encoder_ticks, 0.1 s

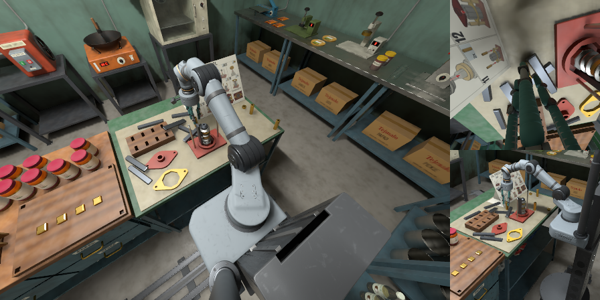R joints 34 -33 53 64 -21 74 41, 668 -93 77, 1 0 -100, -88 -47 -1, 41. Torso joints 725. Base. Camera -1 129 747, 46 -31 -83, -56 -83 0
2431,1672,2653,2775,1812,2885,2511,41,725,0,0,2048

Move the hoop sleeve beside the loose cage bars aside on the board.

2430,1673,2654,2774,1811,2886,2511,15,725,0,0,2048
